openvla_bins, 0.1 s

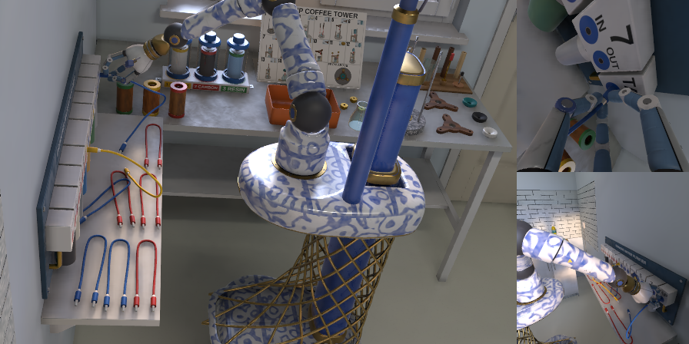R -453 -298 2084, -84 42 34, -34 -90 26, 8, tips 0 -9 146, 15 9 144, -9 4 146. Base. Camera 1253, 14 -79 -59

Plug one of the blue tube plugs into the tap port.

128 128 128 128 128 128 9 128 128 128 128 128 128 128 128 128 128 128 128
